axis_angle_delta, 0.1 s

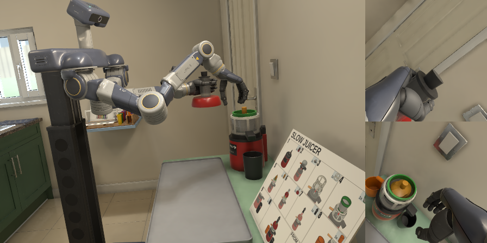R 642 -79 327, 0 0 -100, 95 31 0, 46, tips 15 16 124, 21 77 125, 4 77 125, -13 78 122, -28 79 109. L 577 149 391, 99 -14 0, -14 -99 -5, 5, tips 16 -29 121, 23 -52 124, 4 -45 121, -12 -50 122, -26 -55 107. Base. Camera 561 -1261 502, -11 97 -20, 99 9 -10

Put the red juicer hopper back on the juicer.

right position: -2.0 -4.4 0.2; rotation: -0.19 0.49 -0.85 1.1; gripper: 4.5; thumb: 0.0 0.1 0.0; index: 0.0 0.0 0.0; ring: 0.0 0.0 0.0; little: 0.0 0.0 0.0
left position: 4.3 -3.0 0.6; rotation: -0.03 0.03 1.00 2.5; gripper: 0.0; thumb: 0.2 -2.1 -0.5; index: -0.3 1.3 -0.5; middle: 0.0 0.0 0.0; little: 0.1 0.1 0.0
base: 0.0 0.0 0.0
